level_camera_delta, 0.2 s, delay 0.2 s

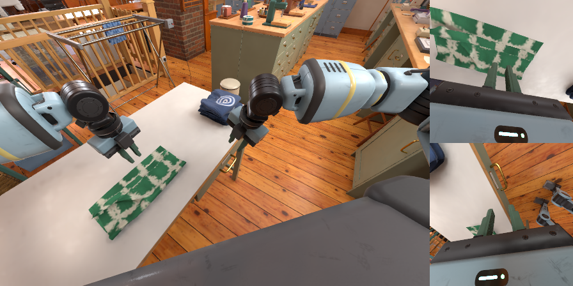R 73 392 326, -19 97 13, 67 22 -71, 32. L -260 396 277, 7 100 1, 50 -5 86, 18. Base. Head -15 50. Camera 1316, 0 77 64, 100 0 0

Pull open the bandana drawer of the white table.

R527530501512492515500 L500500500 B500500500
